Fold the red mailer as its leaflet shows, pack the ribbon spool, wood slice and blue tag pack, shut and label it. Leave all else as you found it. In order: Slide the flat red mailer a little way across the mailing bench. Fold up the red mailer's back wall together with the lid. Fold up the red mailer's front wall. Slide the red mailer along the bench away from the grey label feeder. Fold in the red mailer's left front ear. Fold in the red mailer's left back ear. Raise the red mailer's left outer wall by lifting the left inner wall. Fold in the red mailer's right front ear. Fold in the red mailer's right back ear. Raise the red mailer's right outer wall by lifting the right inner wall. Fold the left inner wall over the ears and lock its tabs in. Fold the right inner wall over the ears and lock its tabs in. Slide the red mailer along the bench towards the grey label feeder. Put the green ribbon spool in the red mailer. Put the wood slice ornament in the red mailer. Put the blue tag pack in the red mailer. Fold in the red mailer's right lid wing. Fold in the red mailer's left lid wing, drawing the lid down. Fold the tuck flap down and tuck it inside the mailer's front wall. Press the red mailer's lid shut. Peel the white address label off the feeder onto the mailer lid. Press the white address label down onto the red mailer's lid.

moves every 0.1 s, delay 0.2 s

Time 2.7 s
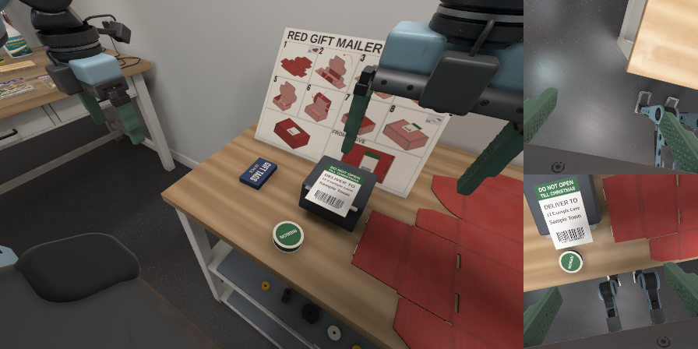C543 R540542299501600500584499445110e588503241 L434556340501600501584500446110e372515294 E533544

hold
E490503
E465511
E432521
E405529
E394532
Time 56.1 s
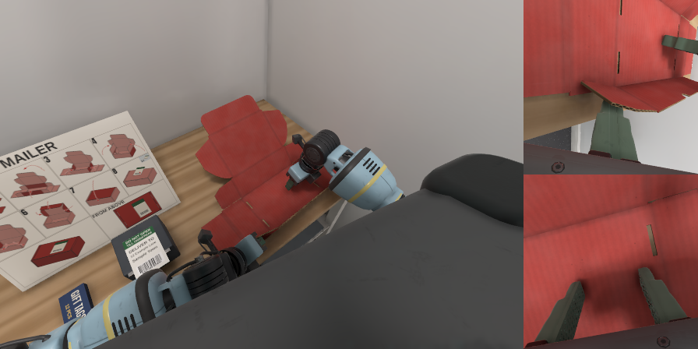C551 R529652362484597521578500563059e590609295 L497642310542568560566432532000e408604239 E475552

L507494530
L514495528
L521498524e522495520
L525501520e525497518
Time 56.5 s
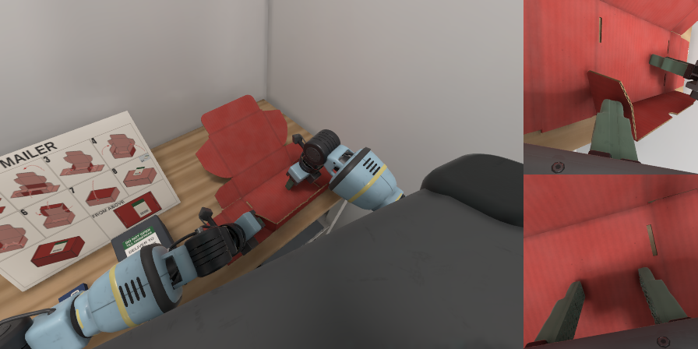C551 R529652362484597521578500563060e590609295 L498639322542568560566432532000e411601245 E475552

L528503514e527501514
L528505507
L518504502
L504501500
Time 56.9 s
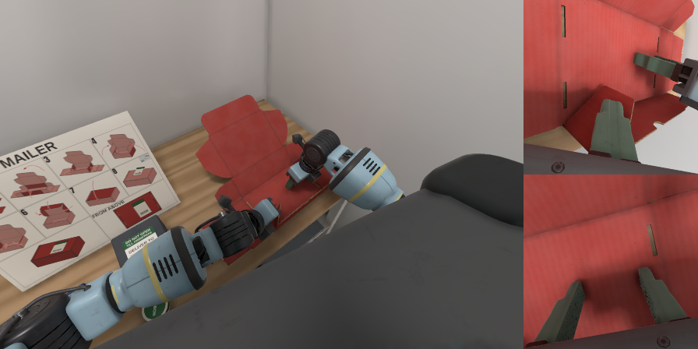C551 R529652362484597521578500563060e590609295 L511640329542568560565432532000e424600253 E475552

L482499495
L466498489
L466499483e466498483
L476500480e473498484
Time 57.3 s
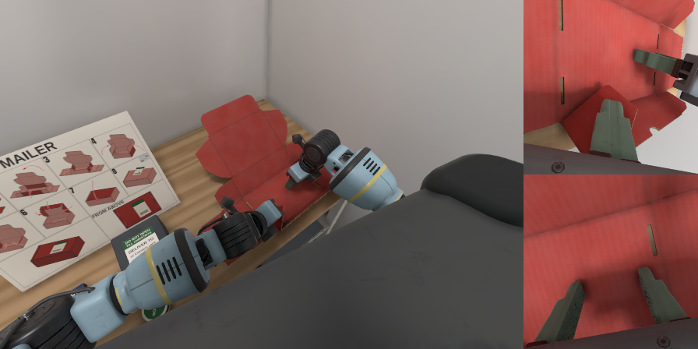C551 R528652362484596521578500563060e589609295 L507640327541568560566432532000e422601252 E475552

L482501483
L483500487499500501500
L476495496497499504500
L467490505495498506500
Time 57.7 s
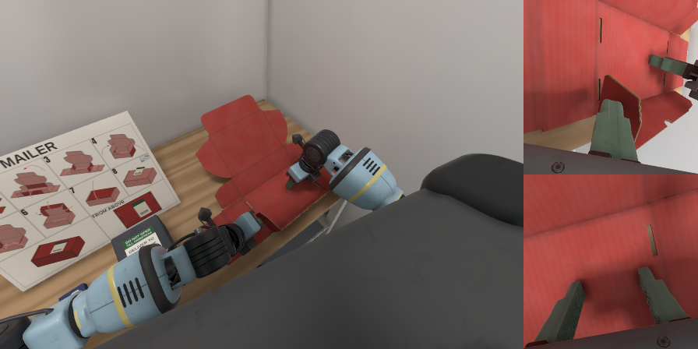C551 R529652363484596521578500563060e589609295 L496640319541568560566432532000e410601245 E475552

L461489511494497507500e479476509
L458491514493497508500
L459496519495498508500
L462502525498498507500
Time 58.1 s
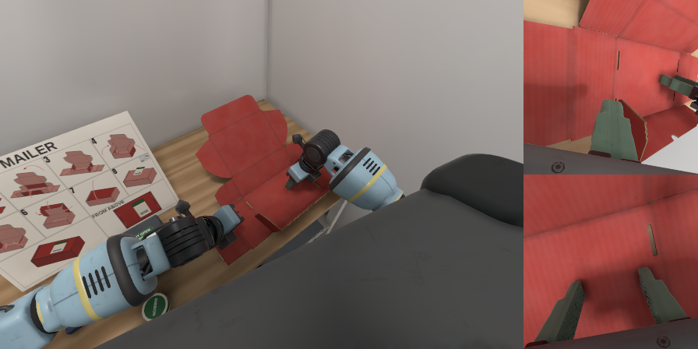C551 R529652362484596521578500563060e590609295 L482635321533576556570440539000e402594245 E475552

L462509531500498507500
L464513534502499507500e498490507
L469515533502499507500e502491509
L475514529502499506500e505495509
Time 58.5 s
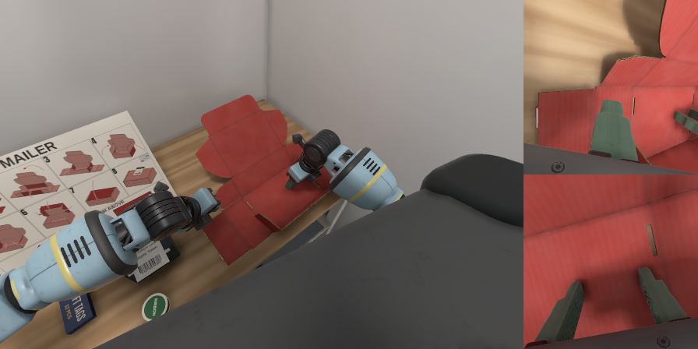C551 R529652362484596521578500563060e590609295 L464637332524580555575449543000e397587248 E475552

L486509517
L495504506
hold
hold
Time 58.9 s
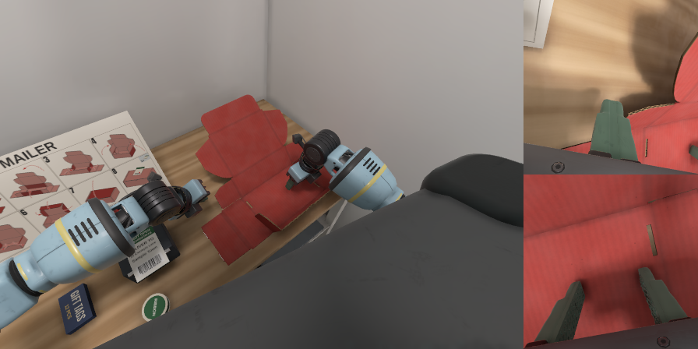C551 R529652362484597521578500563060e590609295 L455641341518580557578453542000e398585251 E475552

hold
R502508500
hold
hold
L501501501
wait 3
L502507507500502496500
L505513514501503492500
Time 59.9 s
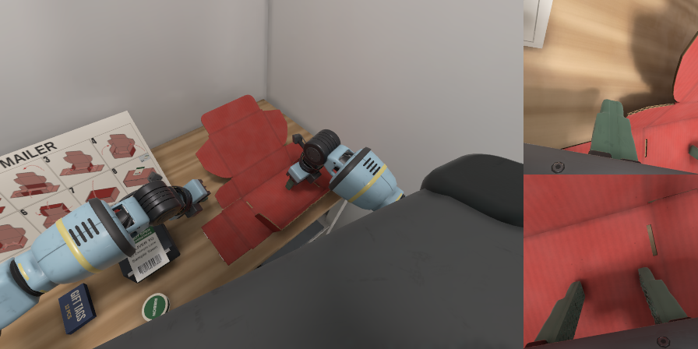C551 R529652362484596521578500563060e590609295 L456641341518580557577453542000e399585251 E475552

L510516516501504488500
L515514514501505486500
L520509510503504487500
L522503504505502490500
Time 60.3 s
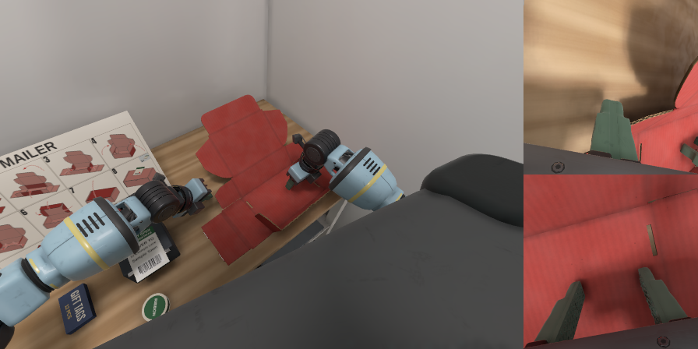C551 R529652362484597521578500563060e590609295 L459647347534575557571440537000e402587252 E475552

L519494494504501494500
L517487484
L519485483
L521484487e500502498
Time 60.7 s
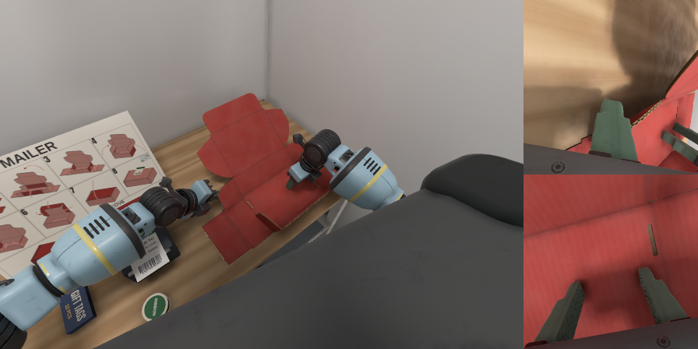C551 R529652363484597521578499563060e590609295 L466645346542568560565431532000e403590250 E475552

L525483494e506500504
L527486500e512501509
L529490507e518502513
L528495512e521501515
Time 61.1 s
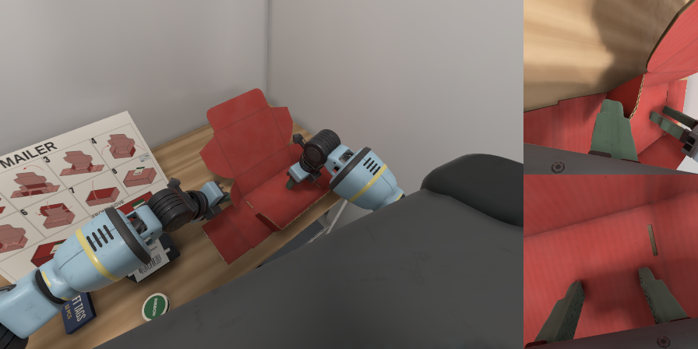C551 R529652363484597521578499563060e590609295 L476639341542568560566432532000e403592249 E475552

L525499517e524499517
L521504521e525497517
L516509525e526496516
L511512526e525496514
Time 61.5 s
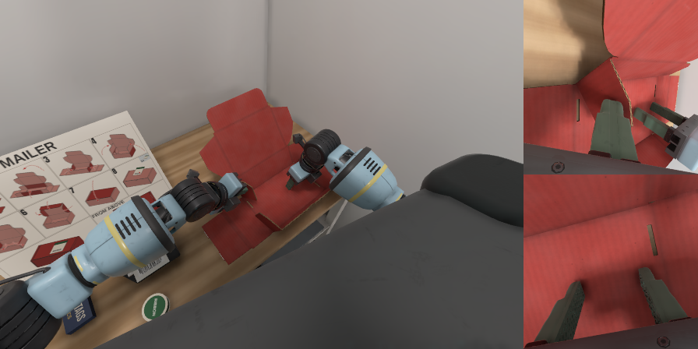C551 R529652363484597521578499563060e590609295 L488637348542569560566432532000e415591257 E475552

L506509517e516498509
L500503504e502500501
L490495485e481503489
L482490470e467505479
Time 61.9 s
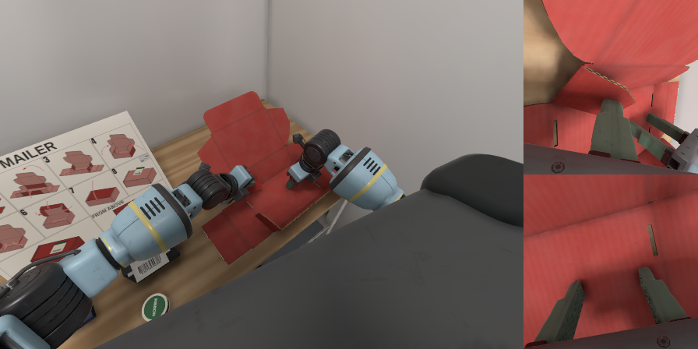C551 R529652363484597521578499563060e590609295 L491640354542568560566432532000e422590261 E475552

L477493471e467505478
L478499479e474502482
L479504483499499501500e478501484
L481505483499499502500
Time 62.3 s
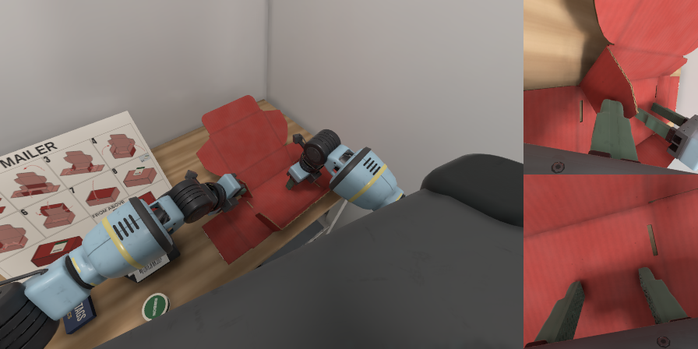C551 R529652363484597521578499563060e590609295 L482637343542568560566432532000e409592253 E475552

L487504479497498506500
L492502474495497511500
L496500470493495514500
L496500468492494515500
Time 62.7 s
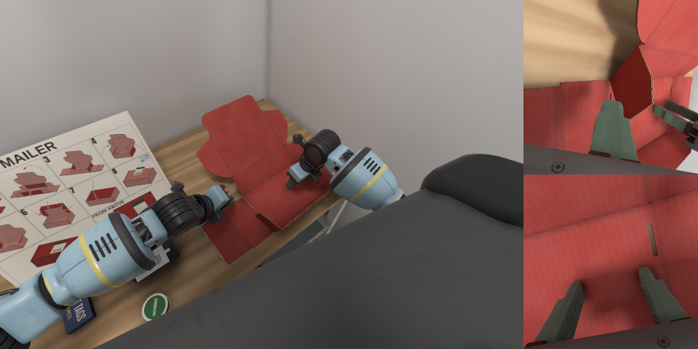C551 R529652363484597521578499563060e590609295 L477638335536573559569437536000e404593249 E475552

L495501469493494516500e503497506
L494504472493494516540e506497508
L492507477492492515540e510499509
L490509483492491515540
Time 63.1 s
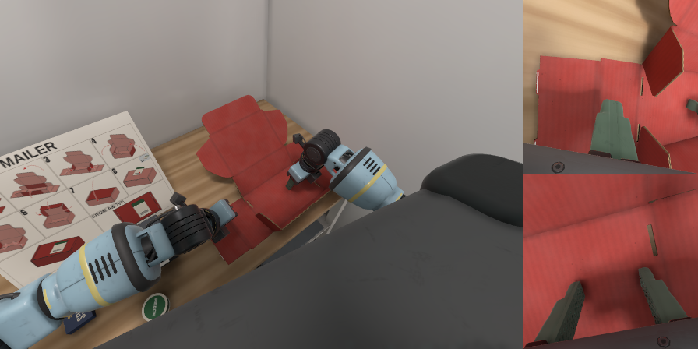C551 R529652363484597521578499563060e590609295 L474639320510585551578461549008e404592249 E475552

L490512489493491515538
L490515492493492514500
L492518494495494510500
L494520496497496506500
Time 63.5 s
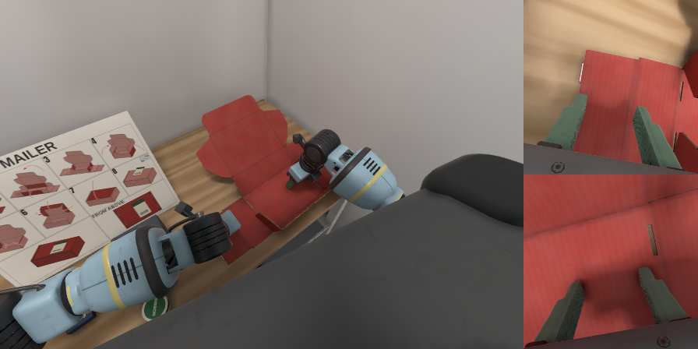C551 R529652363484597521578499563060e590609295 L470643314488590543577481561058e409593253 E475552

L497519498
L499516500e502503499
L500509501
hold
